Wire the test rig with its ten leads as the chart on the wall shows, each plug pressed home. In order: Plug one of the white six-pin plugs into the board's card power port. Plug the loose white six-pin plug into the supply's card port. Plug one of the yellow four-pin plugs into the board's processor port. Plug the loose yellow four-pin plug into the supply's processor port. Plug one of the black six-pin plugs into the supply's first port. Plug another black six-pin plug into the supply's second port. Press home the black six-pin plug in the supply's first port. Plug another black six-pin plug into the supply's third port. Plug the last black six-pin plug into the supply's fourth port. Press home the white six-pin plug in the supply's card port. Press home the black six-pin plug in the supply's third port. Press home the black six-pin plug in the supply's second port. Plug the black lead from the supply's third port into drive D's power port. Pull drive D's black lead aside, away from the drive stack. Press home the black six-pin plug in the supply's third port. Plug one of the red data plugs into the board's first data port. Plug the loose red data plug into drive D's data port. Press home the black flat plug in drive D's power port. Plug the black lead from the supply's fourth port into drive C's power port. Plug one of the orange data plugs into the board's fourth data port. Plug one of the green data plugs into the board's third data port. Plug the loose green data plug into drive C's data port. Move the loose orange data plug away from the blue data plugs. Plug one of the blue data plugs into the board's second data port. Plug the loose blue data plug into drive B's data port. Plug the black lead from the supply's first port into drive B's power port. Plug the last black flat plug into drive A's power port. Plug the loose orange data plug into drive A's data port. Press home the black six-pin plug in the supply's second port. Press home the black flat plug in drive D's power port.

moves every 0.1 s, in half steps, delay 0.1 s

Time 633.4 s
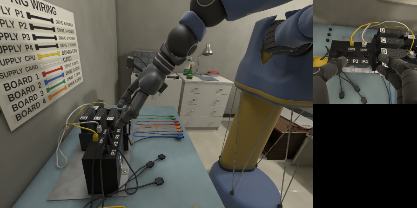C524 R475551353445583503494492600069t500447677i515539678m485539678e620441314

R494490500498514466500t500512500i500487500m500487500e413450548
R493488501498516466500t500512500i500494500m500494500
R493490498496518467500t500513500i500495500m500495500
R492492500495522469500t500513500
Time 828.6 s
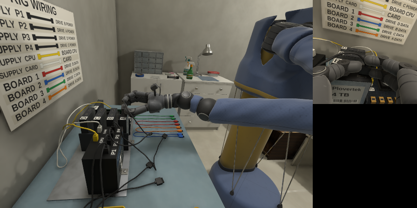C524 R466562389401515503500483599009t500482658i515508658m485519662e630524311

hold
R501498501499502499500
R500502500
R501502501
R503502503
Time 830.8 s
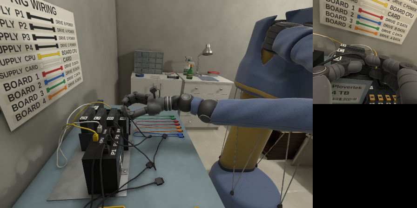C524 R466564389402516507504478598009t500483657i515510658m485519662e631522310

hold
R500504503
R500502503t500507496i500499498m500489494
Rt500496500i500511501m500501497
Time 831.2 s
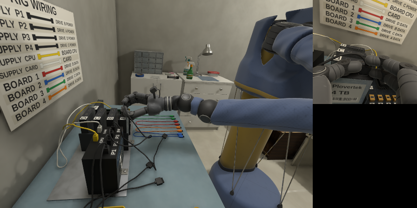C524 R466564389402516508504478598009t500483657i515509658m485519662e631522310

R504502501t500488502i500518501m500509498
R514498503500500503500t500486504i500518502m500510499
R527492502t500487503i500512501m500510500
R535484499t500491502i500504500m500504500
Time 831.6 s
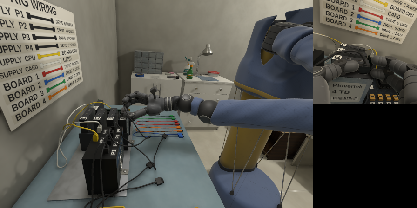C524 R466564389402516507504479598030t500473659i515525660m485526660e632523310

R541474499e530478490
R544458499t500501498
R542448501500500500500t500504498
R530464502
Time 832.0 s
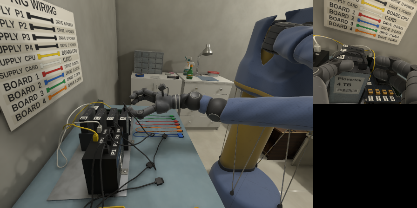C524 R475559388401515507504478598042t500465660i515530660m485530660e640519308

R511484503
hold
hold
hold
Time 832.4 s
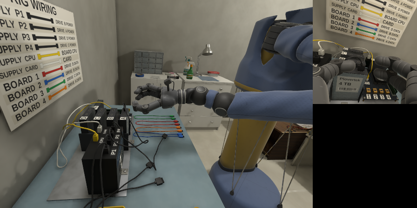C524 R478555388401515507504478598039t500469659i515530660m485530660e643516307

hold
Rt500498503i500502503m500502503
Rt500487511i500515512m500515512
Rt500465519i500537519m500537519
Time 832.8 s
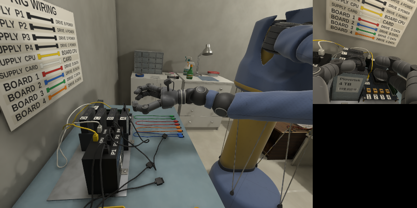C524 R478555388401515507504478598040t500468660i515530661m485530661e643516307

Rt500453515i500546515m500545515
Rt500460506i500538506m500538506
Rt500477499i500520500m500520500
Rt500487498i500512498m500512498
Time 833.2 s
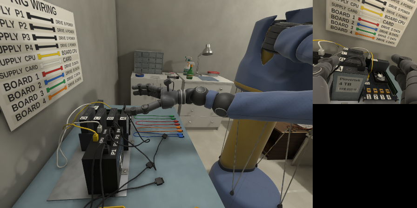C524 R478555388401515507504478598135t500421679i515578680m485578680e643516307

hold
Rt500497499
R501494501499504493500t500509499i500492499m500492499e497474494
R499488499497508477500t500512500i500489500m500489500e499438487
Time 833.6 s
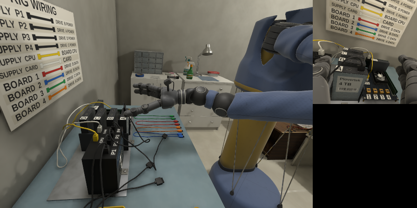C524 R478555388401515507504478598152t500408677i515590678m485590678e643516307

R500484497498512466500t500511499i500489499m500489499e495414486
R500482497495514463500t500509500i500489500m500489500e485408487
R499484496493514462500t500507500i500489500m500489500e462390492
R497484494495514460500t500506500i500488500m500488500
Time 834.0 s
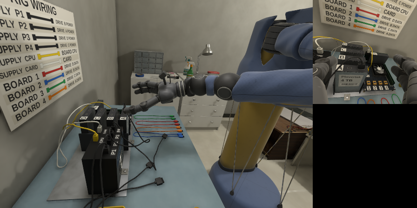C524 R478553387407534514508480598130t500423677i515575678m485575678e642502305

R497484497495514460500t500506500i500488500m500489500
R499482499493514462500t500507500i500488500m500489500
R496482499493514462500t500507500i500488500m500488500
R496484499493514462500t500508500i500488500m500488500e423374533
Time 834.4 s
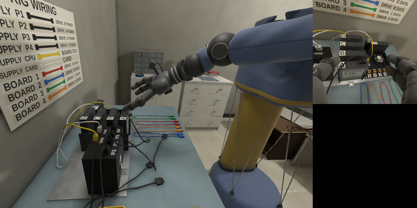C524 R477551386422559521512481597107t500431677i515560678m485561678e631472306

R496484499492514463500t500509500i500488500m500488500
R496484499492514463500t500509500i500488500m500488500
R496484499492514463500t500509500i500488500m500488500
R494486500491514465500t500509500i500488500m500488500
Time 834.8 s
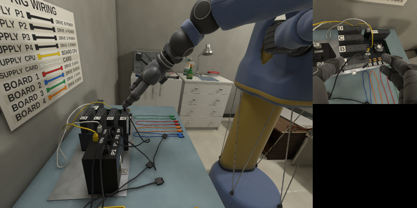C524 R477549385443578525517482597082t500441677i515545678m485546678e617448313

R494486500489516466500t500509500i500488500m500488500
R494488500489520466500t500511500i500488500m500488500
R493488501491522467500t500512500i500495500m500494500
R493490501489522469500t500512500i500495500m500494500
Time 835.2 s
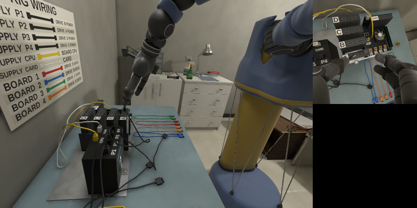C524 R476547384468592524524484596056t500453677i515531678m485531678e601432324

R492492500488524470500t500513500
R492492500488526473500t500505500i500499500m500499500e403450586
R492494500488528476500t500506498i500494499m500494499e407454591
R493494501488530479500t500505500i500499500m500499500
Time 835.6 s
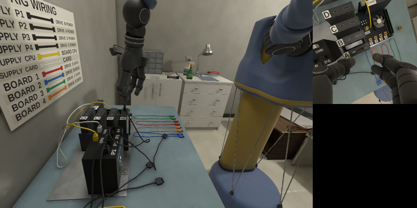C524 R475546384492598520537484591037t500467677i515527678m485526678e583420340

R493496501489532480500t500507499i500496499m500496499
R493496501489534483500t500514496i500491497m500491497
R493498501489534486500t500501500i500502500m500502500
R494498500489536489500i500504501
